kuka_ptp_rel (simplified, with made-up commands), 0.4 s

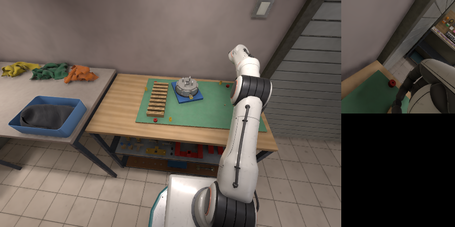R joints 12 55 51 -61 74 62, 813 -277 828, 1 -3 -100, 19 -98 3, 5, tips 25 47 154, 26 82 157, 9 64 90, -15 60 80, -31 60 73. Torso joints 406. Base. Head 5 52. Camera 18 162 1466, 62 6 -78, 9 -100 0

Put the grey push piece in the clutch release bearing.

PTP_REL {A1 -2.10, A2 -4.54, A3 -1.37, A4 -1.07, A5 6.83, A6 -5.28}
GRIP(0.4)
SET_middle({middle_x 0.0, middle_y -0.4, middle_z -1.0})
